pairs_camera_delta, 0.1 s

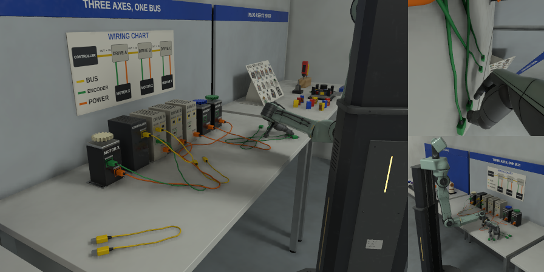R 418 -24 1606, 78 44 43, -32 -31 90, 18, tips 20 30 148, 20 82 150, 8 52 89, -13 48 80. Base. Camera 521, 0 -95 -32

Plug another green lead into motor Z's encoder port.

position x=+0 y=+6 z=+2 rotation rx=+0.0 ry=+0.0 rz=+0.1 grip=+1 thumb thumb_x=+0 thumb_y=+0 thumb_z=+0 index index_x=+0 index_y=-1 index_z=+0 middle middle_x=+0 middle_y=+0 middle_z=+0 ring ring_x=+0 ring_y=+0 ring_z=+0 | base forward=+0 left=+0 turn_left=+0.0
